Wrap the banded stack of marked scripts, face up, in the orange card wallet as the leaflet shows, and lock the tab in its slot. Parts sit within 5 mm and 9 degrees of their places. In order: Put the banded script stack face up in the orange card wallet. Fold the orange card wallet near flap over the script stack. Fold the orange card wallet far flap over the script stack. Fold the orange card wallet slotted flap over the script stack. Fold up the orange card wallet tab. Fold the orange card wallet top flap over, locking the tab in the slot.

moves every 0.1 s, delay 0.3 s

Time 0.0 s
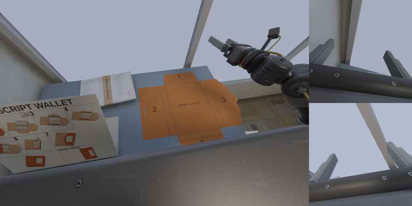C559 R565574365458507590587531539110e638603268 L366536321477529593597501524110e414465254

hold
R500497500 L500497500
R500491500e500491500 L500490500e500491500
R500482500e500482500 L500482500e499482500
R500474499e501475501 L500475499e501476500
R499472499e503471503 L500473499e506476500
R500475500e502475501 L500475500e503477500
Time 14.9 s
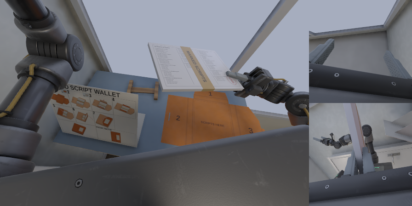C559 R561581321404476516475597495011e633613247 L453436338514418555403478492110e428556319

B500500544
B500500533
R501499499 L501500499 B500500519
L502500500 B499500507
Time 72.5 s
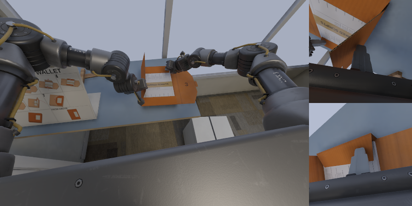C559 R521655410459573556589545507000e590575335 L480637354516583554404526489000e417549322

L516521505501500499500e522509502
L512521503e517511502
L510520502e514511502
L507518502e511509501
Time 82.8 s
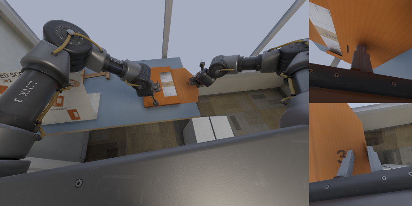C559 R567659382507581558598484511030e613566324 L497652361516579559403525494000e439554322

R498503500499500508500
R499503500
R500502500499500503500
R504493501499500505500
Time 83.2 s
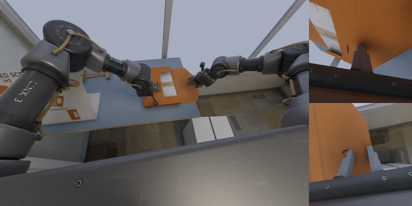C559 R565660382499582558599494511030e616567322 L496652361516579559403524494000e438554322

R510483502499500507470
R523481507499500509500
R532488511498500510500
R531502509498500511500
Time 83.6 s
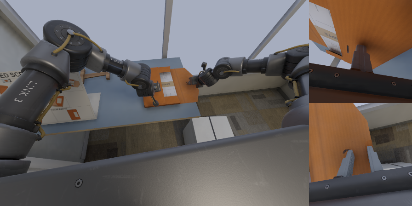C559 R565659382493582557599500511030e619567319 L497652361516579559403525494000e439554322

R522511505499499511500
R512511503499500507500
R504504502500500503500
hold
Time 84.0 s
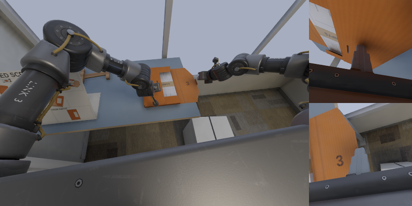C559 R576654384482581556598514511000e629564311 L496652362516579559403524494000e438554322

hold
hold
R496513500499500505500
R491523499498500509500
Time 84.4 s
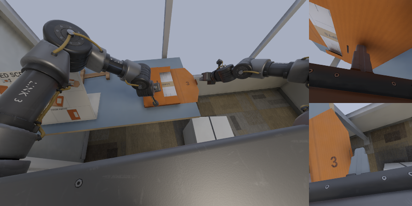C559 R579656385476580555597521511000e631566308 L497652361516579559403524494000e439554322

R486521498498500509500
R483510499499500508500e495507504
R486496499500500506500
R492485500500500504500
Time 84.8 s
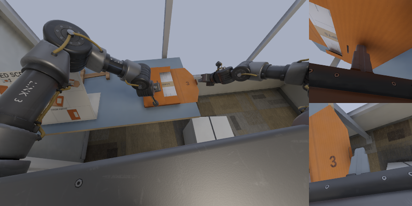C559 R577662384470579554595529511000e630571308 L496652361516579559403524494000e438554322

R492476500
R490473499499499503500
R485470499497499505500
R481468498495498507500
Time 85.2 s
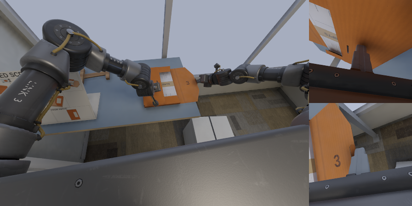C559 R573659384465576554593535510000e630568308 L496652361516579559403524493000e438554322

R475466498494497509500
R470466498492496510500
R466469498491495506500e489483514
R463472497490494502500e482480521
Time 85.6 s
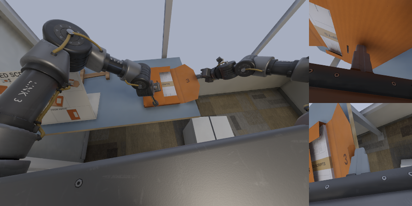C559 R568646384459576550590542510000e632563307 L496652362516579560403524493000e438554322

R459477496489494499500
R456483496489494498500
R454490496489494498500
R454497496490494499500
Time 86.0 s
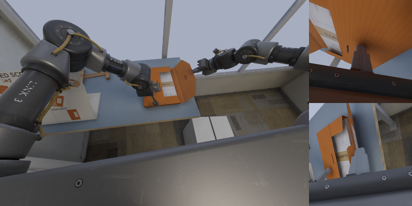C559 R556635382450577539586550510000e628558312 L496652361516579559403524494000e438554322

R454506495494496499500
R456513495
R466522496499500500500
R478528498e481514511
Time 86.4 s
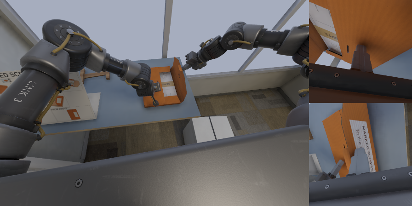C559 R536630380449583521586550510000e612553325 L496651361516579559403524494000e438554322

R488530499
R493527500
R497523500
R499518501
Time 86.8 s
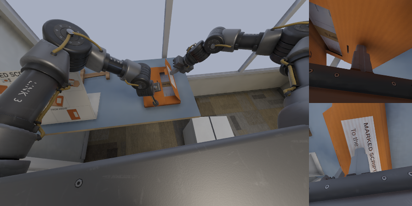C559 R524638379449584520586550510000e605557330 L497651361516579559403525494000e439553322

R501513501
R502509501
R504506501
R505504501
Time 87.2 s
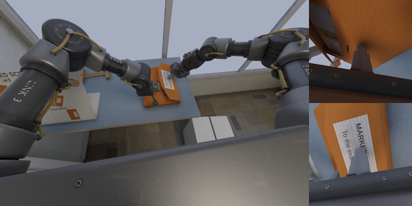C559 R521646379449584520586550510000e602563331 L496651361516579559403524494000e438553322

R505502501
R505502501
hold
hold
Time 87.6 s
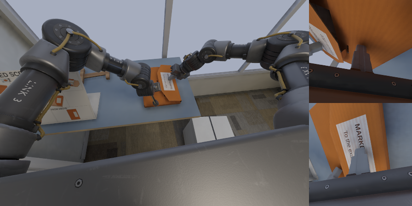C559 R523649379449584520586550510000e603564330 L496651361516579559403524494000e438553322

hold
R498500501
R497500501
R495500500
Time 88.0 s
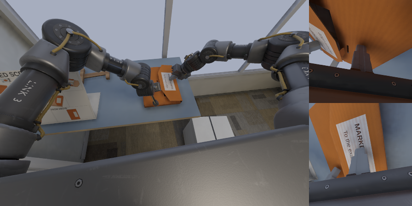C559 R524649379449584520586550510000e604564330 L496651361516579559403524494000e438553322

R495501500
R496501501
hold
hold
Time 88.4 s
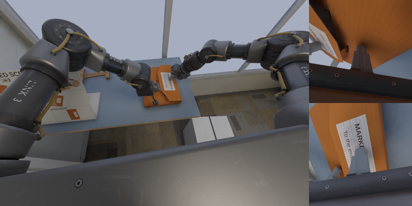C559 R522649379449584520586550510000e603564330 L496651361516579559403524494000e438553322

hold
hold
hold
hold
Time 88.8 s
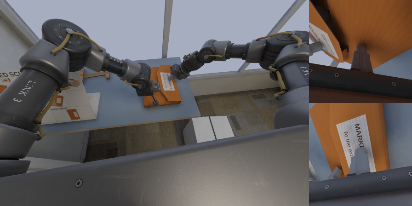C559 R522649379449584520586550510000e602564330 L496651361516579559403524494000e438553322

R499502501
hold
hold
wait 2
R499503501
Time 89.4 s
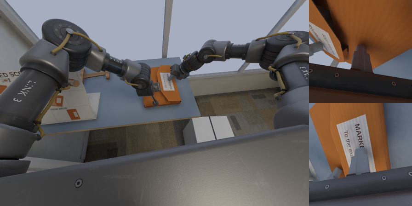C559 R522649379449584520586550510000e602564331 L496651361516579559403524494000e438553322

R498504501
R497504501
R498503501
R498504501
R499505501
R500505501
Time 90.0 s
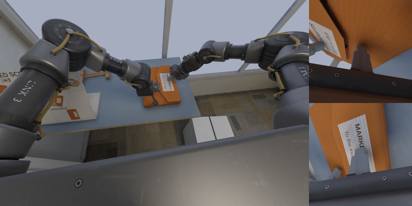C559 R521650379449584520586550510000e602565331 L496651361516579559403524494000e438553322

hold
hold
R500506501 L502497495
R500508501 L505489488
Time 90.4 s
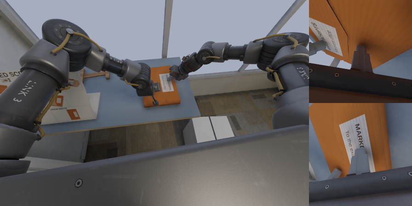C559 R521651379449583520586550510000e601566331 L496651362516579560403524494000e438553322

L510486475499502500500
L512489465500504500500
L514494457501504500500
L516498454501504500500e522505499
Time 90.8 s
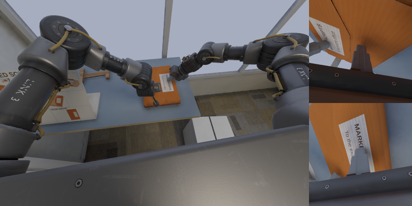C559 R521651379449583520586551510000e601566331 L498647356516579559403524494000e440550322

L516503453501504500500e521518498
L516509456501505499500e519531497
Re499503501 L513518463502505499500e517535496
L510525474502504500500e512539495
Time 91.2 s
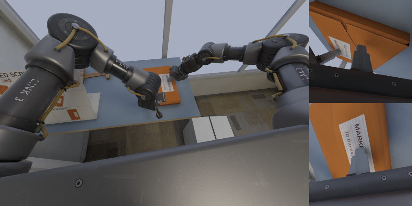C559 R521652379448583520586551510000e601567331 L503646340520578559403524500000e445551321

L507525487e501537496
R500507501 L502524497e493531498
L499514509e489512501
L498506517e487499504
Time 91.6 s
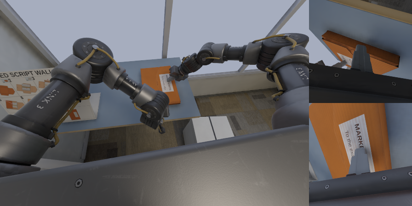C559 R521652379448583520586551510000e601566331 L508655325524577559403525507000e451568319

L498501520
L497500518
L498498515
L498499512
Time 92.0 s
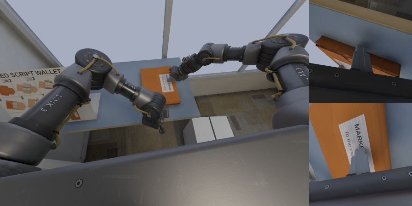C559 R521652379449583520586551510000e601566331 L508659329524577560403525507000e448571319

L499500510
L499500510
L499500509500500500500
hold
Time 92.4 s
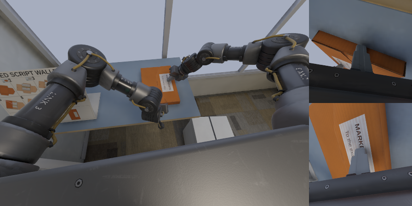C559 R521652379448583521586551510000e601566331 L508658334524577559403525507000e444568320

hold
hold
R501509497
R502511498
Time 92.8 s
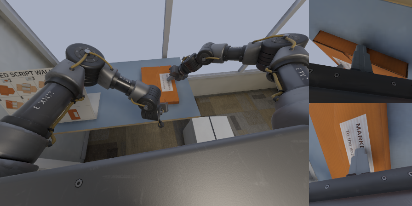C559 R521652380448583521586551510000e601566331 L508658335524578558403525507000e443568320

R503511498
R504511498
L499501507
L499501509
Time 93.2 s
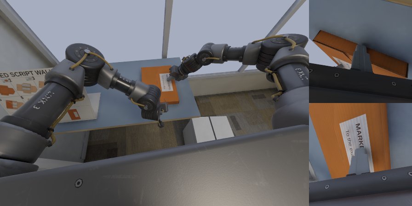C559 R521652380448583521585551510000e601567331 L508658336524577558403525507000e443568321

L499500510
L498500511
L499502508
hold
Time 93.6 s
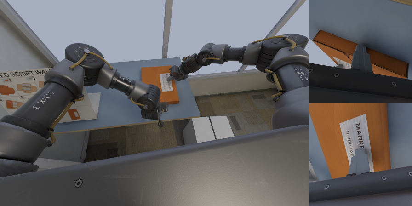C559 R521652380448582522585551510000e602567331 L507658337524577559403525507000e443567321

hold
hold
R505502497 L501500491
R506493496499500498540 L502500479
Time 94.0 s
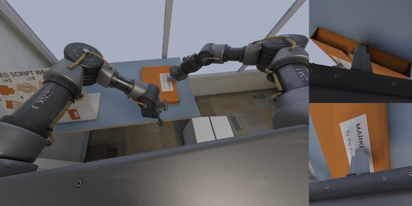C559 R521652380448582521585551510000e602567331 L507658338524577559403525507000e443567321

R509482494499500498540 L504496473
R511471491500500499540 L504489475
R515464486500500500540 L502484485
R518462483500499500540 L499481494500500500540
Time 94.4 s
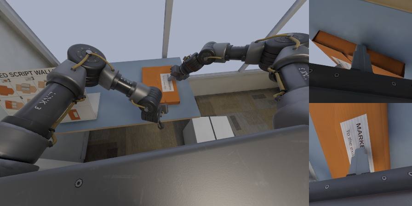C559 R523649377449584520586550510010e604564329 L508657330524577559403525507000e446568319

R518467485500499500540 L495476502500500500540
R515475488499500500540 L491471504500500500540
R509487492499500500540 L485466506500500500540e490463503
R502495497500500500528e503494498 L481463507500500500540e488454503
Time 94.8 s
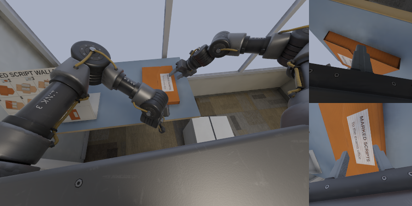C559 R530634372449583521586550510068e613556324 L507649327524577559404525507011e449563320

R500500499 L482467507500500500540
L486474506500500500540
L491487503500500501540
L497495501500500501526
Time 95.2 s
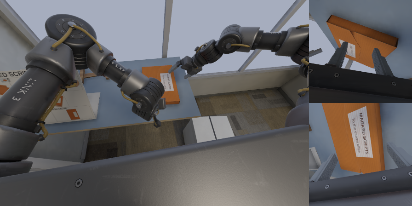C559 R532630370449583521586550510110e616553322 L502636329525577559404526507062e445551321

hold
L501500500
hold
hold
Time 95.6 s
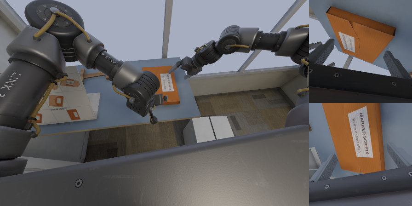C559 R532631370449584521586550510110e616553322 L499631330524577559403525507109e441544321

hold
R500499499
hold
hold
hold
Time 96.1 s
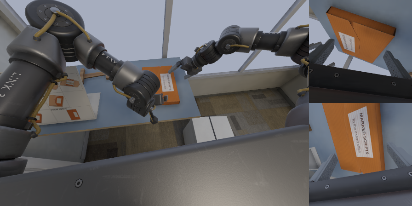C559 R532631370449584521586550510110e616553322 L499631330524577559403525507109e441544321

hold
hold
hold
hold
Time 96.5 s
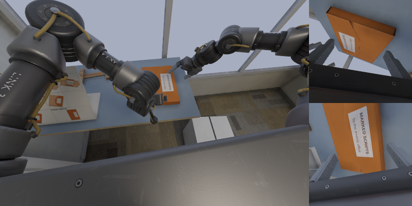C559 R532630370449584521586550510110e616553322 L499631330524577559403525507109e441544321

hold
hold
hold
hold
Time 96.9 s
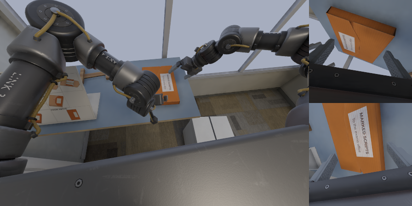C559 R532630370449584521586550510110e616553322 L499631330524577559403525507109e441544321

done
